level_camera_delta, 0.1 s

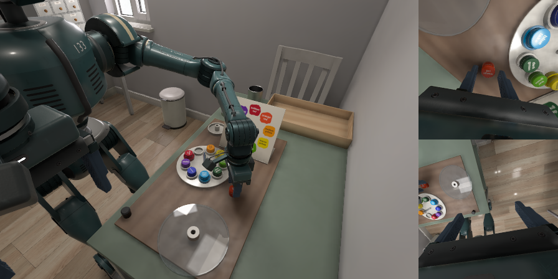R -175 228 127, 0 100 0, -49 0 -87, 110. L 78 519 394, 0 100 0, -17 0 99, 43. Base. Camera 566, 0 64 76, 100 0 0

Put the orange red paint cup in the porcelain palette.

R500500500 L500512500500500500500 B500500500
